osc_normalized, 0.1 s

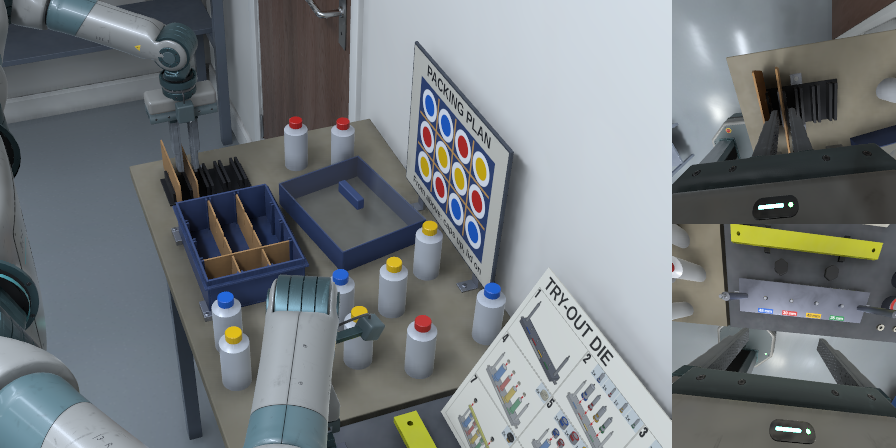R 417 -314 216, 0 0 -100, 0 -100 0, 128. L 425 552 65, 0 0 -100, 100 5 0, 19. Base. Camera 210 -1056 1228, 24 73 -64, 95 -30 1

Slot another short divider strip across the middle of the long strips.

[0.000, 0.000, 0.000, 0.000, 0.000, 0.000, -1.00, 0.000, 0.000, 0.000, 0.000, 0.000, 0.000, 1.00, 0.000, 0.000, 0.000]
